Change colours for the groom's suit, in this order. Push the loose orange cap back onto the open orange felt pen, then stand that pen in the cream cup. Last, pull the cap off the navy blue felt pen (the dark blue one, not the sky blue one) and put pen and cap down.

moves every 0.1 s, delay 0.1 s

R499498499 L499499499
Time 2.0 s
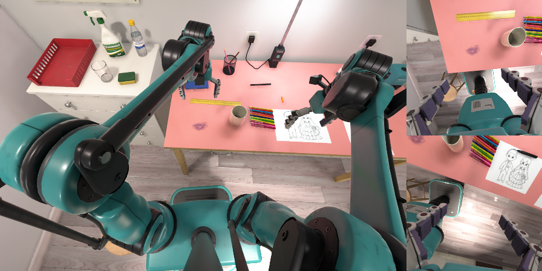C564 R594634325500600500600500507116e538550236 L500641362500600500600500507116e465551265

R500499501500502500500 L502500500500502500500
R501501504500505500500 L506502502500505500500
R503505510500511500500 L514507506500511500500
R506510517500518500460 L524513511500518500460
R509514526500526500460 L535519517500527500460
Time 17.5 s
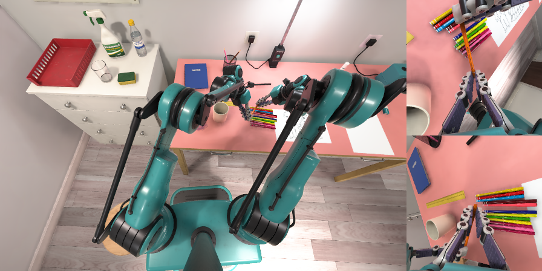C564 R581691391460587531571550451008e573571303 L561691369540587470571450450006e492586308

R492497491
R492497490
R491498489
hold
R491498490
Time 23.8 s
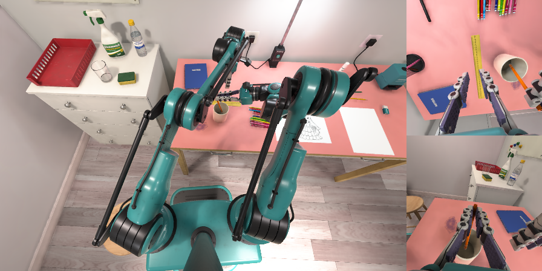C564 R523671385408534518520500598008e564576312 L536676414500600500501500400026e491599317

R500525499
R499517499
R499509499
R499504499500500500514
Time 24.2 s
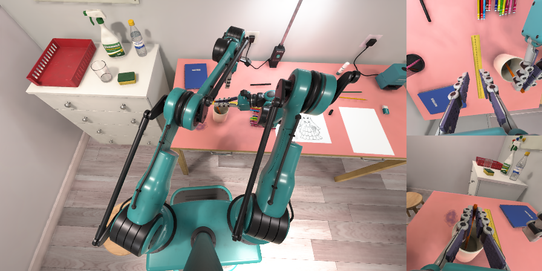C564 R523682385408534518520500598008e566584318 L536676414500600500501500400026e491599317

hold
hold
hold
hold
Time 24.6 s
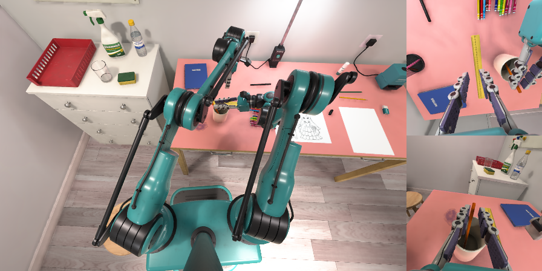C564 R523683385408534518520500598022e566585319 L536676414500600500501500400026e491599317

hold
R503494498
R509490497
R521482495
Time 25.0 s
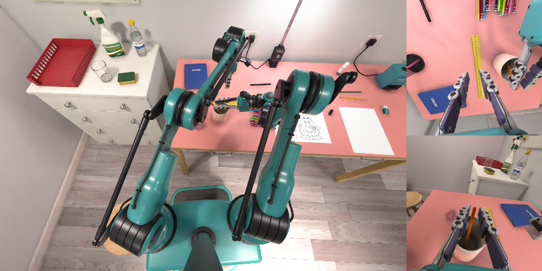C564 R523683385408534518520500598022e567585319 L536676414500600500501500400026e491599317

R532476493498502500500
R544475491491509500500
R550479491483518500504 L500498498
R549488491476525500500 L502500496500501500500
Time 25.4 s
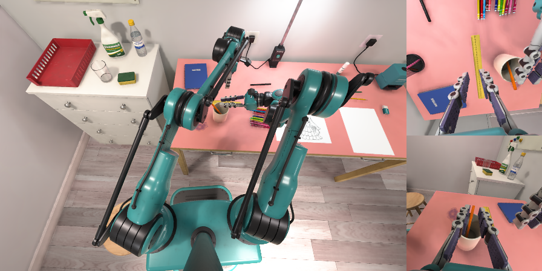C564 R533677383408535520522503597022e570580313 L536676414500600500501500400026e491599317

R544497493472530501500 L506503493500502500506
R540503494470532501500 L514509487500503500500
R538506494470533501500 L522515480500505500500
R538506494470533501500 L532522472500507500500
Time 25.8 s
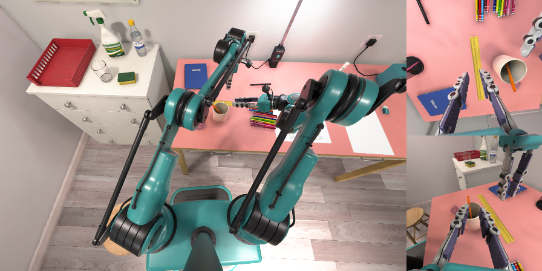C564 R548675381417543536550530581026e574573304 L538677412500600500499500400032e492599316

R538506493470533501500 L540526466500509500500
R538506494469533501500 L546530461500510500500
R538506494470534501500 L548532460500510500500
R538506494472535503500 L545534461500509500500
